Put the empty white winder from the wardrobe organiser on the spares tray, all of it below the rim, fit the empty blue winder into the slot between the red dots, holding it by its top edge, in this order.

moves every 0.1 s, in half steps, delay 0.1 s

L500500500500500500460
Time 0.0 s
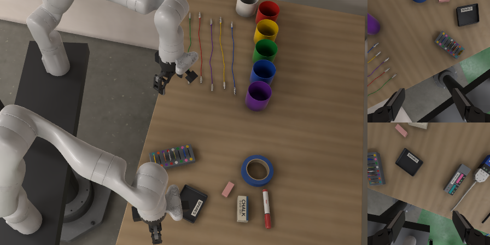C562 R491811339502600503516503401085e416715360 L502805451501600493436495423086e433725495

L501504496498502499460
L499508489495504496460
L499518476491510492500
L500528462483516489500
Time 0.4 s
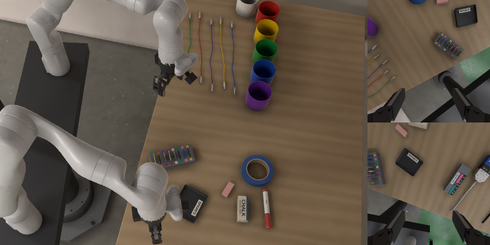C562 R491811339502600503516503401085e416715360 L502806450502600492435495424085e432725495

L499538453480520486460
L499540450477522484460
L499540445475522483461
L500542446475522483500
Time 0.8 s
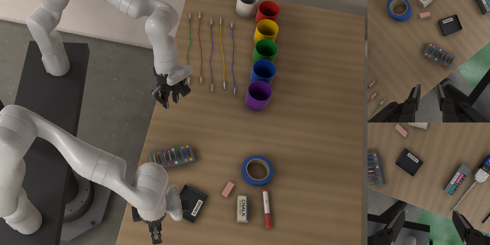C562 R491811339502600503516503401085e416715360 L502815438510596475422492437025e429722499

L499538445475522483500
L499540445475522483500
L497542443475524483500
L499544445475522483500
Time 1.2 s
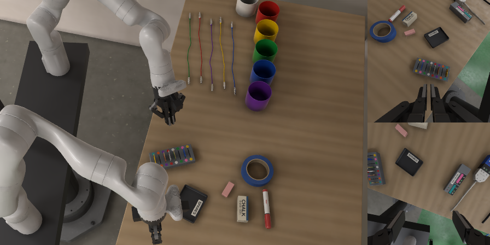C562 R491811339502600503516503401085e416715360 L501823427515590459413492451006e430722503

L499548448477522484500e559526538
L499552450479522485500
L501554457477518487500
L499556466482514490500
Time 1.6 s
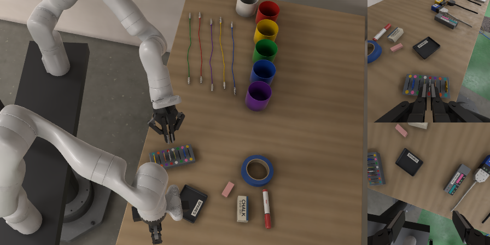C562 R491811339502600503516503401085e416715360 L501834415517580442405497468006e442727509

L501552480489508494500
L500534490494504495500
L500520497
L500512500
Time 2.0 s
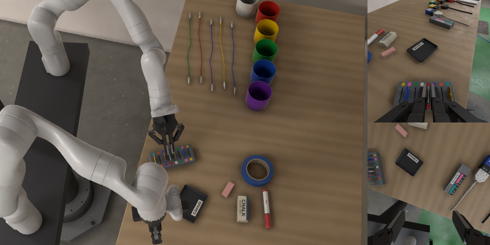C562 R491811339502600503516503401085e416715360 L501845410517573434403501475006e454736514

L498506499
hold
hold
hold
L502512501
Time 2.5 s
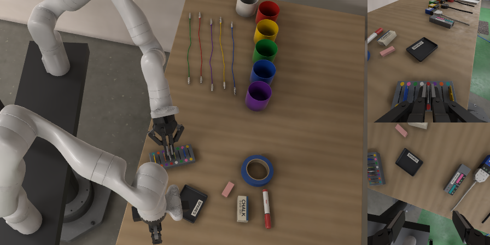C562 R491811339502600503516503401085e416715360 L501846410517573434403501475006e456738515

L502522501
L500526500
L501520498
L500514500
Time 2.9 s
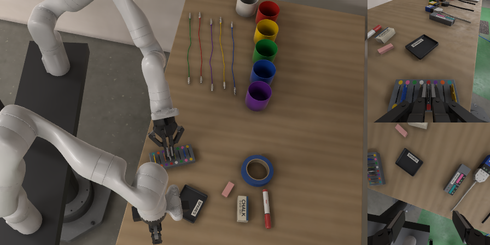C562 R491811339502600503516503401085e416715360 L501850410517573434403500475006e458740515

hold
L500498500500500500500
L500500500500500500494
hold
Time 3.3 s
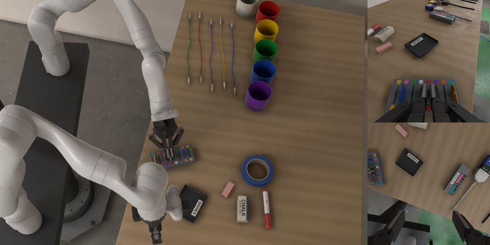C562 R491811339502600503516503401085e416715360 L501852410517573434403500475006e460741515

hold
hold
hold
hold
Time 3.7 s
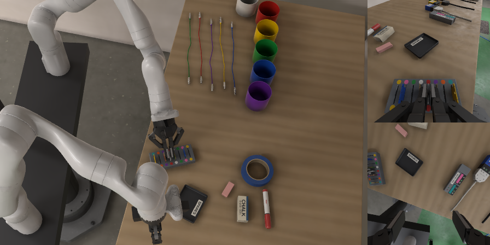C562 R491811339502600503516503401085e416715360 L501852410517573434403500475003e460741515

hold
hold
hold
hold
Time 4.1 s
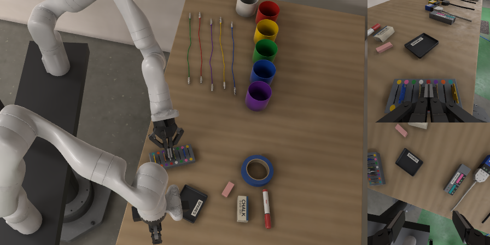C562 R491811339502600503516503401085e416715360 L501852410517573434403500475000e460741515

hold
hold
hold
hold
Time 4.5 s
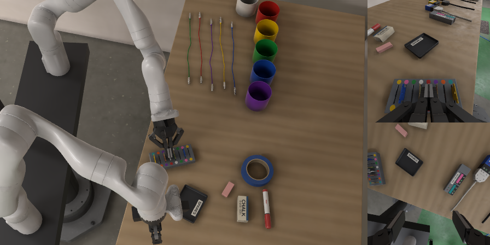C562 R491811339502600503516503401085e416715360 L501852410517573434403500475000e460741515

hold
hold
hold
hold
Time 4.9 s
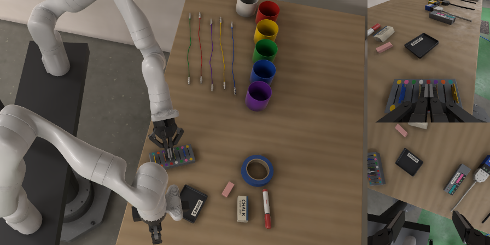C562 R491811339502600503516503401085e416715360 L501852410517573434403500475000e460741515

hold
hold
hold
hold
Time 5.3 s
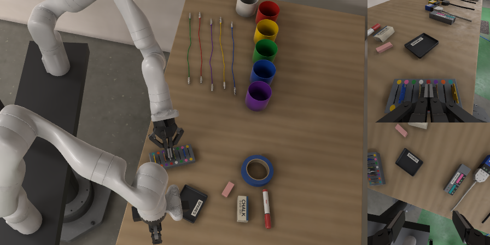C562 R491811339502600503516503401085e416715360 L501852410517573434403500475000e460741515

hold
L500490500
L500478500
L500468500
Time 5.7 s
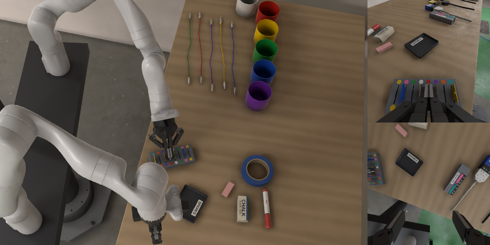C562 R491811339502600503516503401085e416715360 L501851410517573434403500475000e459741515

L501466498
L505454491501502496500
L508450478503506490500
L510470459506510479500
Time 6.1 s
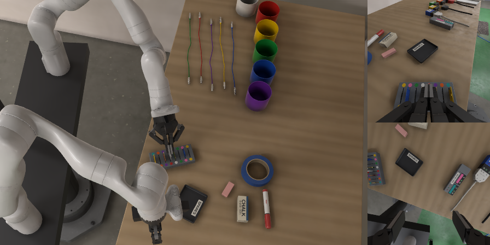C562 R491811339502600503516503401085e416715360 L502843409518573434403502476000e454736515

L516496446506512471500
L518508440507512467500
R500500500 L521508440507512467500
L516506439507514467500
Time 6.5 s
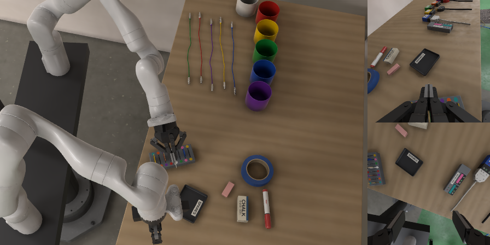C562 R491811339502600503516503401085e416715360 L505839399526572435403522485000e451735504

L518508440507514467500
L518508440508514468500
L518508440507512467500
L518508440507512467500
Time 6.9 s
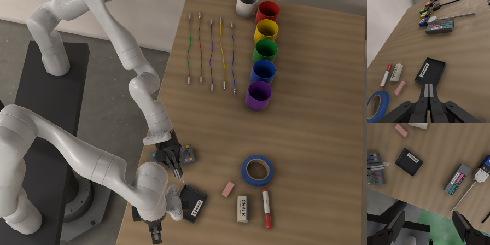C562 R491811339502600503516503401085e416715360 L509841385536568436411545498000e449738490

L518514440507514467500
L517524444507512469500
L512540453506510474500
L507548472503506484500
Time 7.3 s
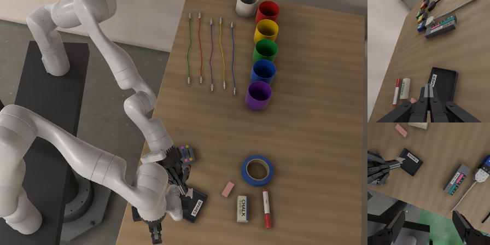C562 R491811339502600503516503401085e416715360 L514844372545561435425565509000e446744475

L503546493
L502536501
L499528502
L502514501
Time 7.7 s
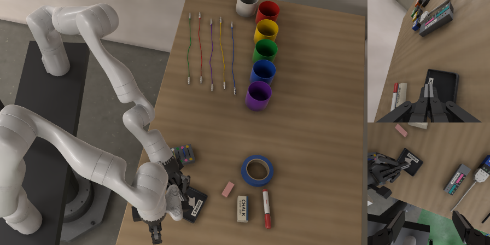C562 R491811339502600503516503401085e416715360 L514853368547559434430570512000e448751469

hold
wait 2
L500500500500500500518
hold
hold
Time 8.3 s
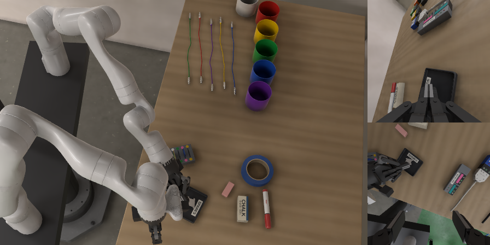C562 R491811339502600503516503401085e416715360 L515855368547559435430570512000e449752469

hold
hold
hold
hold
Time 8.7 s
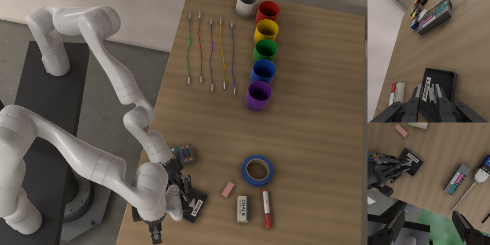C562 R491811339502600503516503401085e416715360 L515855368547559435430570512024e449752469

hold
L492496509
L486486520
L490454522497498503500
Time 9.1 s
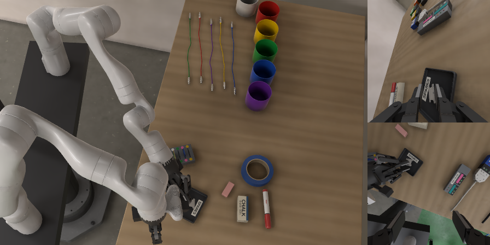C562 R491811339502600503516503401085e416715360 L514855369547559435430570512024e448751469

L497428523498496509485
L501436537498492519500
L503470557496488530500
L505492566492486535500
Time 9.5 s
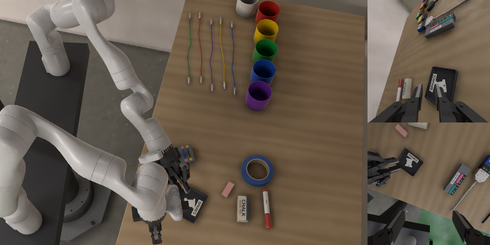C562 R491811339502600503516503401085e416715360 L513843374546560435426567509024e445741478

L505492563492486535500
L504496562492486535500
L504496562492486535500
L504498565492486535500e524498566
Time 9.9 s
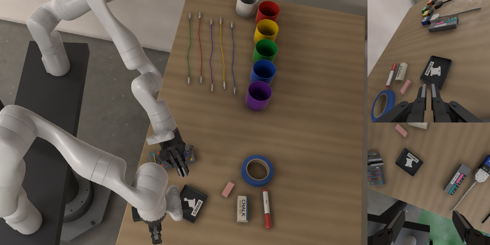C562 R491811339502600503516503401085e416715360 L513840388537567436412546497008e451739494

L504496562492488535500
L505500563492488535500
L506504562492486535500
L503516554495488532500
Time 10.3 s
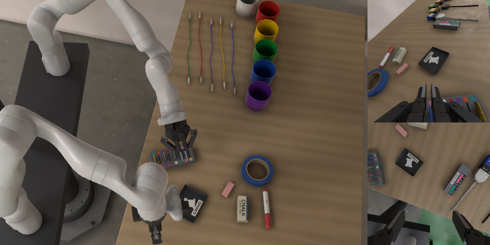C562 R491811339502600503516503401085e416715360 L514839402527571435404522485008e455738508

L502526542495490525500
L501528524496494515500
L501524508
L500516500
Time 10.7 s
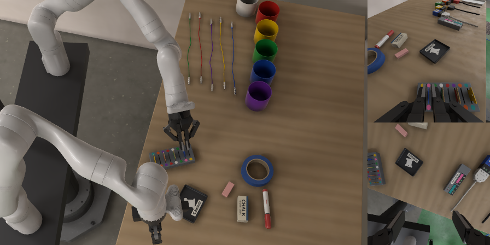C562 R491811339502600503516503401085e416715360 L514843413518573434403501475008e459741517

L502506501
L502502501
hold
hold
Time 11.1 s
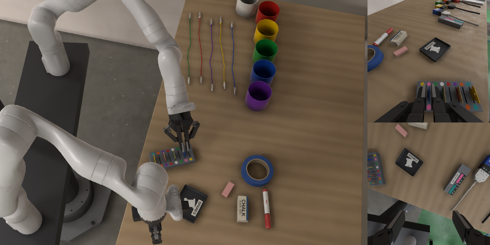C562 R491811339502600503516503401085e416715360 L515846413517573434403500475008e461743517

hold
L500512500
L500524500
L499528502
L500518500500500500500
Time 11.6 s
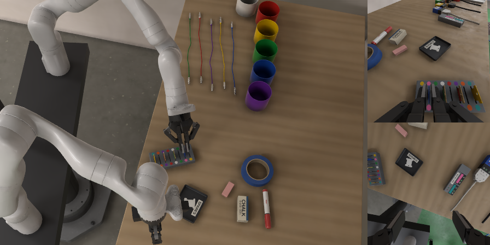C562 R491811339502600503516503401085e416715360 L514849413517573434403500475008e462744517

L500512500
hold
hold
L500498500500500500492
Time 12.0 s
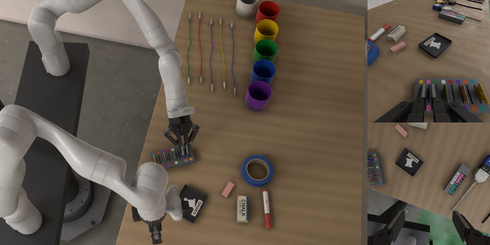C562 R491811339502600503516503401085e416715360 L514852413517573434403500475008e464746517

hold
hold
hold
hold
hold
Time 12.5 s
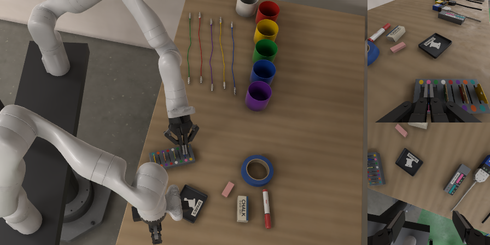C562 R491811339502600503516503401085e416715360 L514851413517573434403500475001e464746517

hold
hold
hold
hold
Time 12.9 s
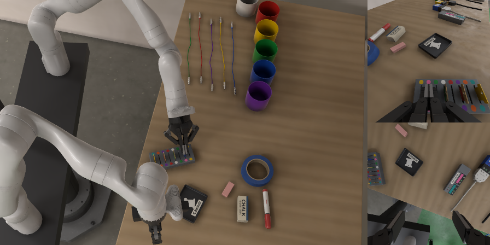C562 R491811339502600503516503401085e416715360 L514851413517573434403500475000e464746517

hold
hold
hold
hold
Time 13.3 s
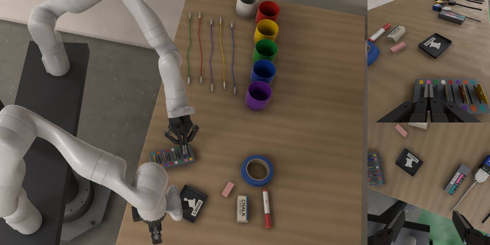C562 R491811339502600503516503401085e416715360 L514851413517573434403500475000e464746517

hold
L500492500
L500484500
L500474500
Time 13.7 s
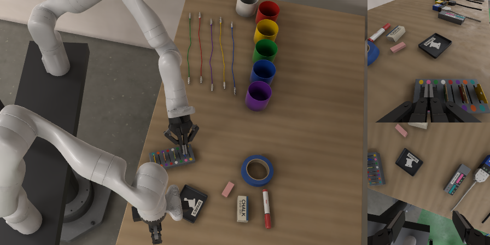C562 R491811339502600503516503401085e416715360 L514851413517573434403500475000e464746517

L500470500
L496458499
L487454497
L462466490
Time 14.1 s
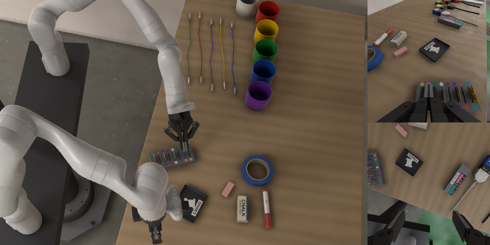C562 R491811339502600503516503401085e416715360 L514845413517573434403500475000e460741517

L439488484
L441508483
L464522491
L484526497
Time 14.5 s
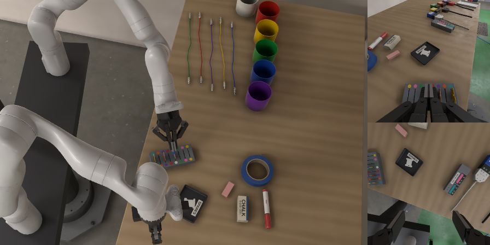C562 R491811339502600503516503401085e416715360 L503840410517573434403500475000e454736516

L494522498
L500514500
L500510500
L500506500
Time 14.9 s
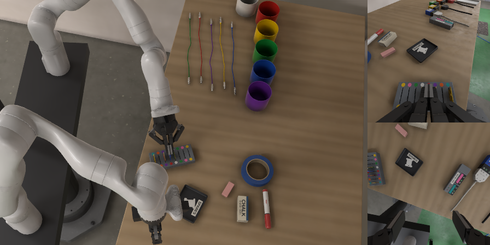C562 R491811339502600503516503401085e416715360 L501845410517573434403500475000e456738516

hold
hold
hold
L500502500
L500506500
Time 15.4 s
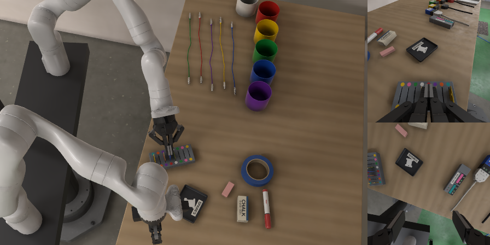C562 R491811339502600503516503401085e416715360 L501846410517573434403500475000e456738516

L500508500
L500510500
L502510501
L500512500
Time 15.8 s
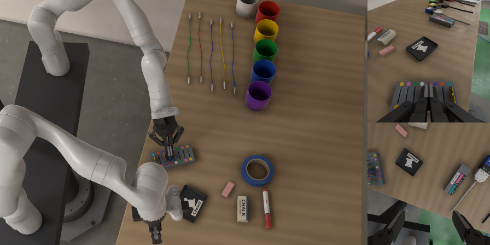C562 R491811339502600503516503401085e416715360 L501847410517573434403500475000e457739516

L500510500
L500510500
L500512500
L500512500
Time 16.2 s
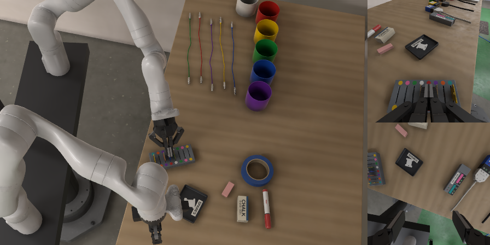C562 R491811339502600503516503401085e416715360 L501850410517573434403500475000e459741516

L500510500
hold
hold
L500502500500500500510
L500502500500500500506
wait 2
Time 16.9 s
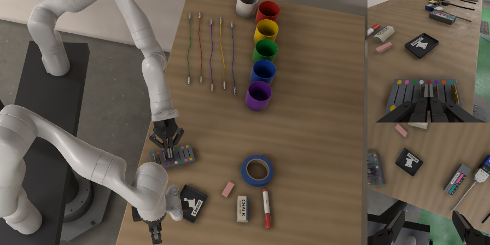C562 R491811339502600503516503401085e416715360 L501851410517573434403500475000e460742516

hold
hold
L498498499
L498486499
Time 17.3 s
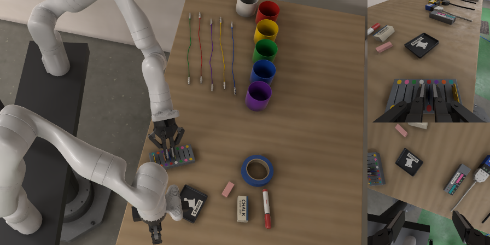C562 R491811339502600503516503401085e416715360 L501852410517573434403500475012e460742516

L499470502
L499448514
L496434530500500500540e451452519
L490430544500500500540e444450531
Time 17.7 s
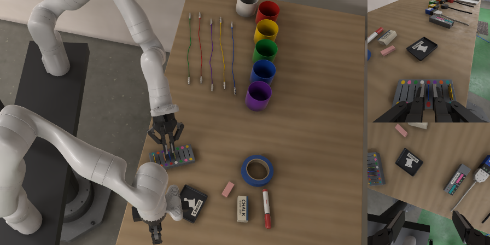C562 R491811339502600503516503401085e416715360 L501843412517573434403500475012e456738517

L486438548500500500540
L491456539500500500540
L494472523500502500540
L494492511500502503540
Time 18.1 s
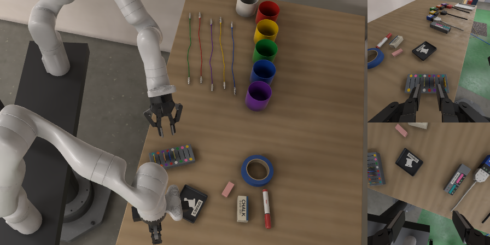C562 R491811339502600503516503401085e416715360 L499831421517573434403501475038e445728524

L502498504502500501540
L501502498500500500533
L498500499
hold
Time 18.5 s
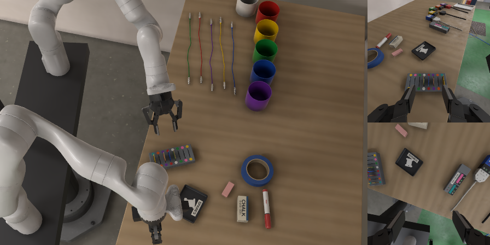C562 R491811339502600503516503401085e416715360 L498830422517573434403500475052e444727525

hold
hold
hold
hold
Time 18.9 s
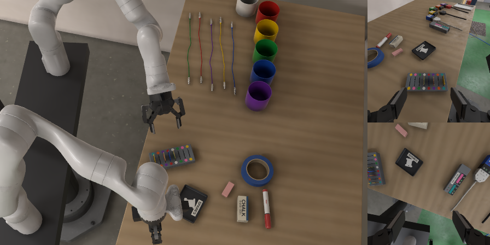C562 R491811339502600503516503401085e416715360 L498830422517573434403500475085e444728525

hold
hold
hold
hold
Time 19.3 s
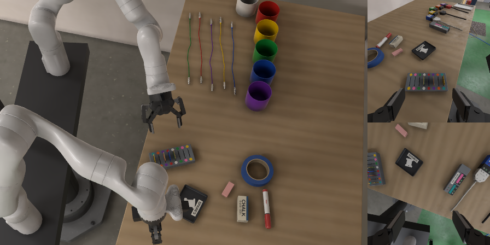C562 R491811339502600503516503401085e416715360 L498830422517573434403500475085e444728525

hold
hold
hold
hold
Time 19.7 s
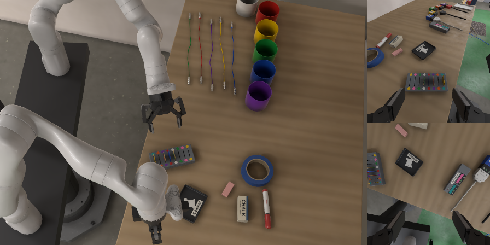C562 R491811339502600503516503401085e416715360 L498830422517573434403500475085e444728525

hold
hold
hold
hold
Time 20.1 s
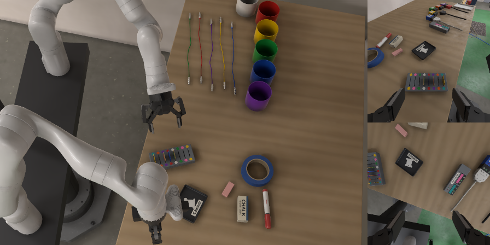C562 R491811339502600503516503401085e416715360 L498830422517573434403500475085e444728525

hold
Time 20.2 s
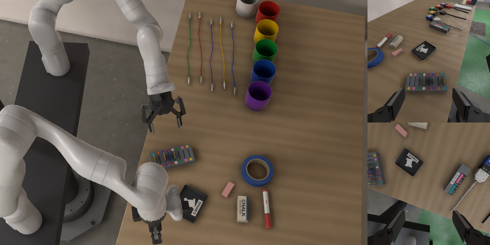C562 R491811339502600503516503401085e416715360 L498830422517573434403500475085e444728525

hold
hold
hold
hold
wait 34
done
